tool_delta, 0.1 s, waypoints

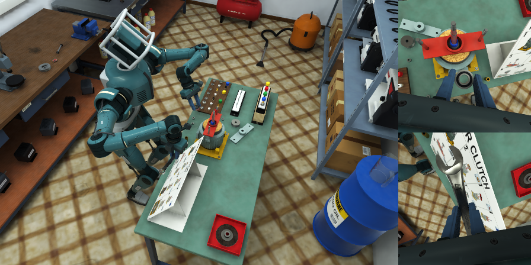R -68 1048 762, 0 100 0, 86 -1 -50, 17. L 30 1107 1148, 36 87 -32, -66 0 -75, 34. Base. Camera 2150, 3 76 65, 100 -4 0

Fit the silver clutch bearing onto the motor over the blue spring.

R500500500500501499483 L566475501517501470466 B500501500
